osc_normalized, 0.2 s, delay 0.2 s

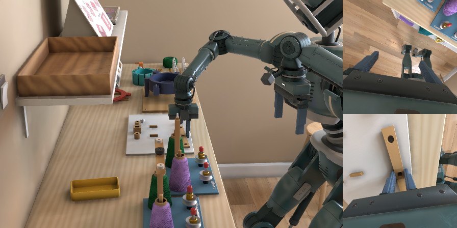R 418 -316 23, 0 -1 -100, -99 17 0, 24. L 307 286 301, 0 0 -100, 0 -100 0, 110. Base. Camera 964 1445 830, -25 -90 -36, -96 27 0

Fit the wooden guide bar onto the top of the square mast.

[0.004, 0.040, 0.155, 0.000, 0.000, 0.000, 0.73, 0.000, 0.000, 0.000, 0.000, 0.000, 0.000, -1.00, 0.000, 0.000, 0.000]
